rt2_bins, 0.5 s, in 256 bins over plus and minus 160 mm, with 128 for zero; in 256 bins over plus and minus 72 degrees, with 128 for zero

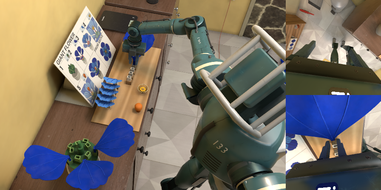R 209 -694 69, 2 3 -100, -91 42 0, 22. L 407 235 298, 0 0 -100, 0 -100 0, 110. Base. Camera 467 447 1242, -17 -61 -78, -98 21 5

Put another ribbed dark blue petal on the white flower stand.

0 128 128 128 128 128 128 226 128 128 128 128 128 128 0 128 128 128
